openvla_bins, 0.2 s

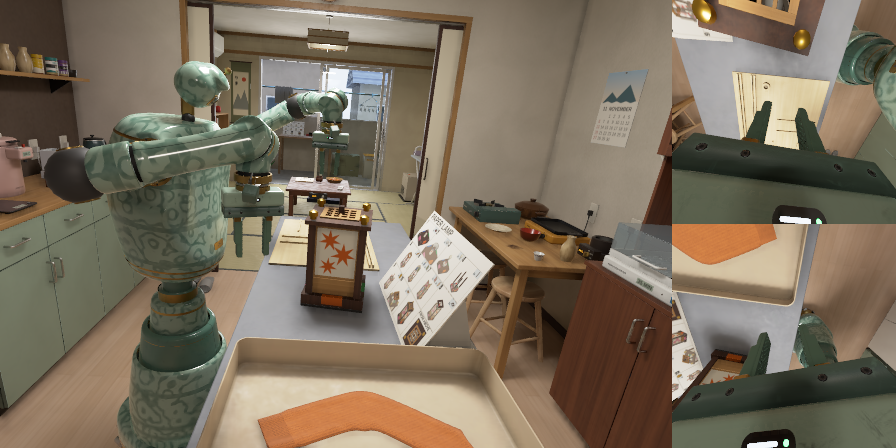R -165 50 752, -7 95 30, -92 5 -38, 40. L -23 -172 1234, -7 95 30, -99 -10 9, 34. Base. Camera 1405, 7 -95 -30

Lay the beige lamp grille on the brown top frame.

done
